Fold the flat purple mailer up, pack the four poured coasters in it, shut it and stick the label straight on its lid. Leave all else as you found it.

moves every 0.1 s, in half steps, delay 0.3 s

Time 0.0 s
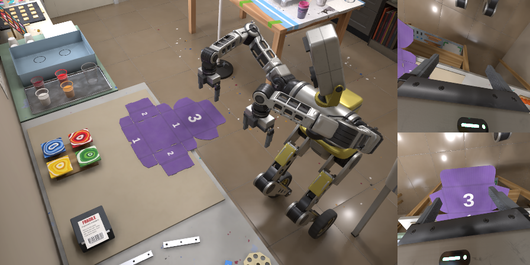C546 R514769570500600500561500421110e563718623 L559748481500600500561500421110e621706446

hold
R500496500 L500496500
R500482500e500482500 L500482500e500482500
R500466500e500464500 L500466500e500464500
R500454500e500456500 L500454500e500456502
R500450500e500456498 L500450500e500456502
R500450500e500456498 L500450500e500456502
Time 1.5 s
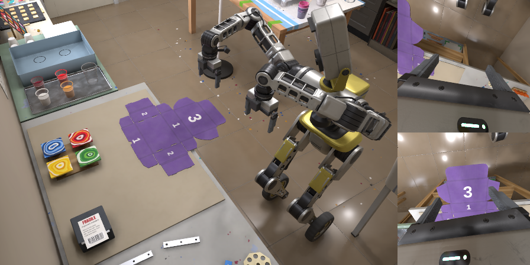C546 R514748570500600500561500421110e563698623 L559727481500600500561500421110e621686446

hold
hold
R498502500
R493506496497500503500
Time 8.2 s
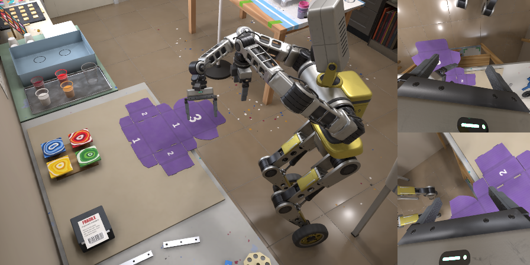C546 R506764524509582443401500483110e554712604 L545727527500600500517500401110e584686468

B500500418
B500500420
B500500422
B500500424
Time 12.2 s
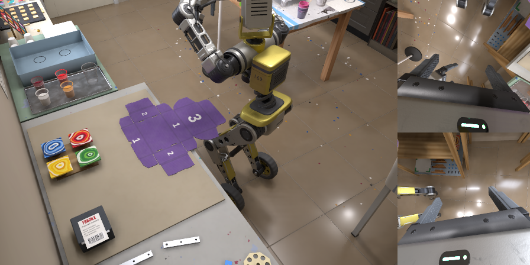C546 R485765704460582459428500570110e578712713 L511727676500600500431500428110e486686609

R498500500 B501500531
B501500538
L498500500 B500500544
B500500551
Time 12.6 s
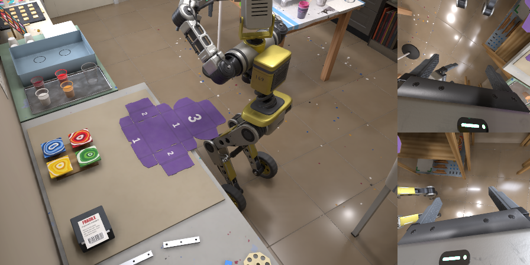C546 R481765700462582457425500567110e574712713 L508727672500600500434500425110e486686605

B500500557
R498500500 B500500563
L500500498 B500500568
L500500498 B500499572
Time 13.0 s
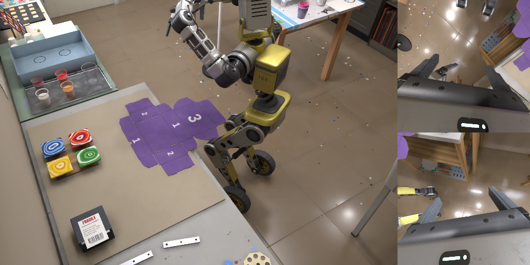C546 R466764684469582451416500554110e558712712 L497727661500600500446500416110e485686593

R500500498 B500500575
B500500577
B500500579
R500500500 B500500580
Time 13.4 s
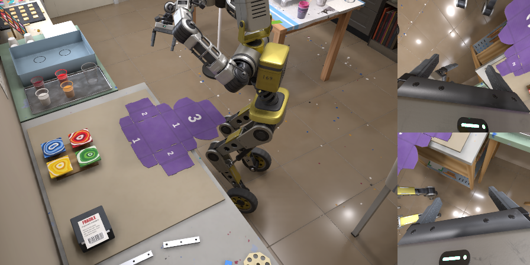C546 R450764659480582446406500535110e534712706 L485727643500600500466500406110e488686574

L500500500 B500500581
B500500580
B500500579
R500500500 B500500576
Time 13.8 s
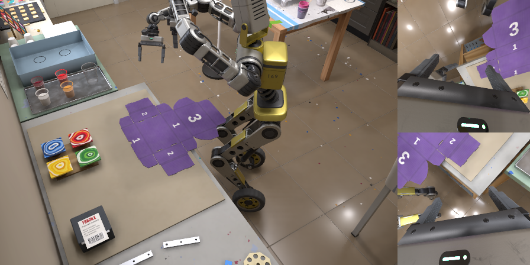C546 R439765626494582443401500511110e509712693 L476727619500600500490500401110e496686554

B500500573
B500500570
B500500566
B500500560
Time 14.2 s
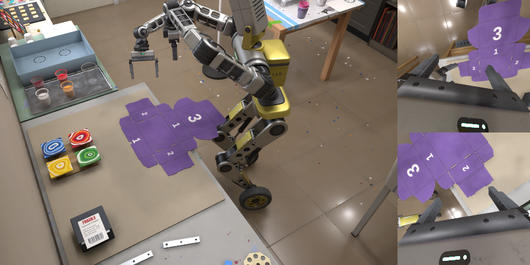C546 R436765592508582443401500486110e488712674 L474727595500600500514500401110e509686536

R500500502 B500500554
B500500548
B500500542
L500500502 B500500534
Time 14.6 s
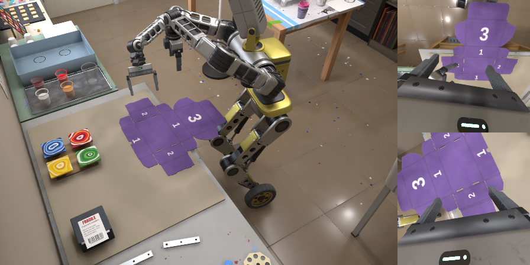C546 R439765565519582446406500467110e474712654 L476727575500600500533500406110e523686524

R500500502 B500500527
B500500519
B500500511
R500500502 L500500502
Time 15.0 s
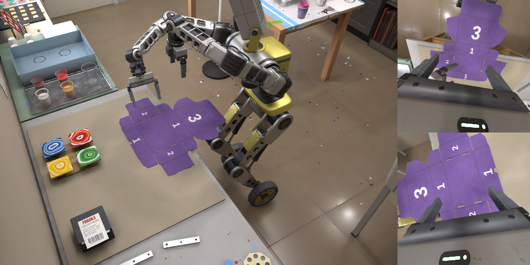C546 R444765549525582448410500456110e467712640 L480727563500600500545500410110e533686518

hold
hold
hold
R499496496495502497460 L509524480517510492465
